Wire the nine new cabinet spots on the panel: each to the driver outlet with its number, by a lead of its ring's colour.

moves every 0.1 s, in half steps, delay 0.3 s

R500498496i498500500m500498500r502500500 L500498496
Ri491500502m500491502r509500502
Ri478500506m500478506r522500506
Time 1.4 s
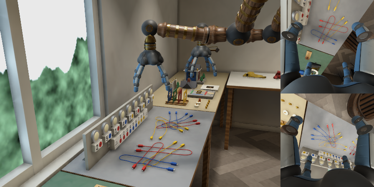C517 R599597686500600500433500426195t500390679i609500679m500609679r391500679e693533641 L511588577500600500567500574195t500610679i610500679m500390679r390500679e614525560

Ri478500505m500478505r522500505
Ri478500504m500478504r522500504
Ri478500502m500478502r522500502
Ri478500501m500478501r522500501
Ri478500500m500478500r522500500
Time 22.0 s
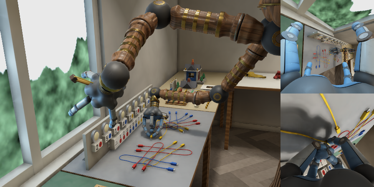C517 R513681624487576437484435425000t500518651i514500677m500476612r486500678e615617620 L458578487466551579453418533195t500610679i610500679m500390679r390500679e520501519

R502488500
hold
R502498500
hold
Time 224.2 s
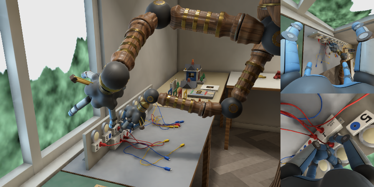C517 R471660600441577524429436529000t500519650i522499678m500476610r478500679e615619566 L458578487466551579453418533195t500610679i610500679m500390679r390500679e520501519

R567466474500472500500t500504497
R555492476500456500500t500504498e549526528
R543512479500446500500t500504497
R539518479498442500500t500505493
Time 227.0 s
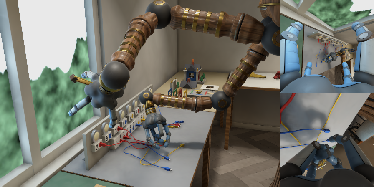C517 R525670565528577443534436431000t500518653i522499678m500476610r478500679e610619594 L458578487466551579453418533195t500610679i610500679m500390679r390500679e520501519

R510504494e484488511
R506502498500496500500t500505493
R502500500
R502500500
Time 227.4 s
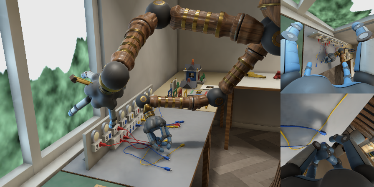C517 R528672562540577450548436440000t500518652i522499678m500476610r478500679e605615601 L458578487466551579453418533195t500610679i610500679m500390679r390500679e520501519

R502500500t500504496
hold
Rt500504497
Rt500504497
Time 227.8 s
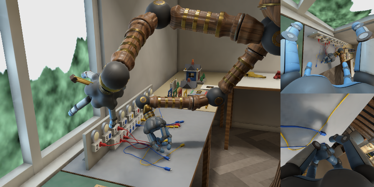C517 R529673562540577450548436440000t500519651i522499678m500476610r478500679e605615601 L458578487466551579453418533195t500610679i610500679m500390679r390500679e520501519

R502500500t500504498
R504512500
R504524502498498500500
R504538502498496500500t500505493
R502544502t500505492
R504534500500498502500t500505493
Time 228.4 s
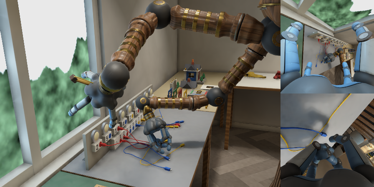C517 R528674562540577450548436440000t500517654i522499678m500476610r478500679e605615601 L458578487466551579453418533195t500610679i610500679m500390679r390500679e520501519

R502518500
hold
R502500502t500504496
Rt500504497
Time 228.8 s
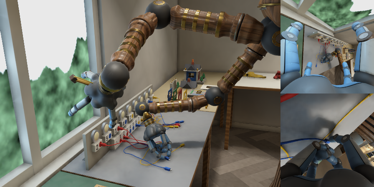C517 R529683562542576450549435442000t500519650i522499678m500476610r478500679e603614601 L458579487466551579453418533195t500610679i610500679m500390679r390500679e520501519

hold
R504498500t500504497i491500499r509500499
Rt500504497i488500497r513500496
Rt500504498i487500496r514500495
Rt500504496i485500493r516500492
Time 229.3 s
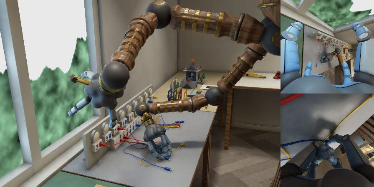C517 R529684562541576450550435442000t500518652i522500678m500476610r478500679e603614601 L458578487466551579453418533195t500610679i610500679m500390679r390500679e520501519

Rt500505493i484501491r517500490
hold
hold
Rt500504495i484500491
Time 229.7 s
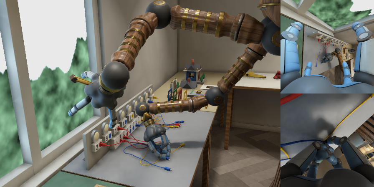C517 R529683562541576450550436442000t500518653i514500678m500477610r487500677e603614601 L458578487466551579453418533195t500610679i610500679m500390679r390500679e520501519

hold
hold
R502490500
R502480500
R502468502
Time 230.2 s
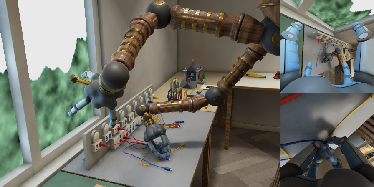C517 R529684562541576450550436442000t500519650i514500678m500476610r487500677e603614601 L458578487466551579453418533195t500610679i610500679m500390679r390500679e520501519

R504458502
R502464500
R502476500
R502486502
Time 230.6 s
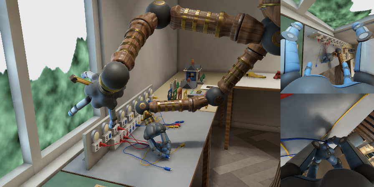C517 R529680562541577451550436442000t500518651i514500678m500475609r487500677e604614601 L458578487466551579453418533195t500610679i610500679m500390679r390500679e520501519

hold
hold
hold
Ri482500488r518500488
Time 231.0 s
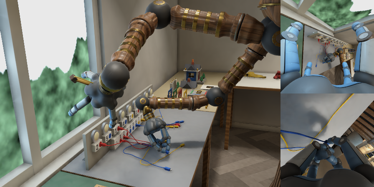C517 R529674562541577451550436442000t500518650i514500678m500476610r487500677e605615602 L458578487466551579453418533195t500610679i610500679m500390679r390500679e520501519

hold
hold
Rt500504497i482500489
hold
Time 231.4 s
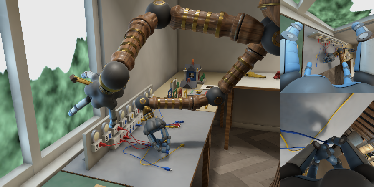C517 R529674562541576450550436442000t500518650i514500677m500476610r487500677e604615602 L458578487466551579453418533195t500610679i610500679m500390679r390500679e520501519

Rt500504497
hold
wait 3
R502488508500508500500
R499478520500518500500
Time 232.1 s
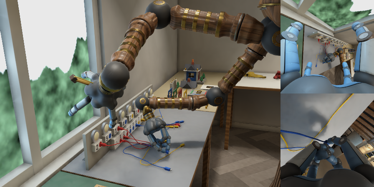C517 R529674562541576450550436442000t500518652i514500677m500476610r487500677e604615602 L458578487466551579453418533195t500610679i610500679m500390679r390500679e520501519

R495482540500536500500
R492494556500550500500
R494498562500556500500
R492498562500558500500
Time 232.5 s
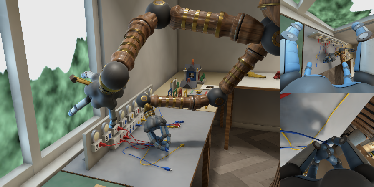C517 R528672564538577448546436438000t500518652i514500677m500476610r487500677e606616602 L458579487466551579453418533195t500610679i610500679m500390679r390500679e520501519

R492500560500558500500
R492500558500556500500
R492500558500556500500
R492498558500558502500
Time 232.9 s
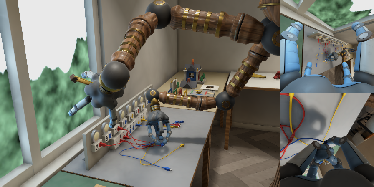C517 R524671578510577437512436424000t500518652i514500677m500476610r487500677e619623605 L458578487466551579453418533195t500610679i610500679m500390679r390500679e520501519

R492498558500558502500
R492500556500558500500
R490500554500558500500
R490500554500556502500
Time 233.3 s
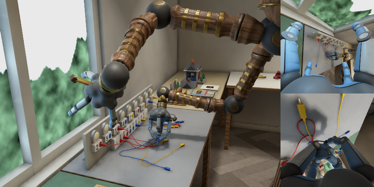C517 R521671591482577439478436426000t500518652i514500677m500476610r487500677e632628603 L458578487466551579453418533195t500610679i610500679m500390679r390500679e520501519

R490498554500556502500
R490498554500558500500
R488500554502558500500
R488500552502558502500
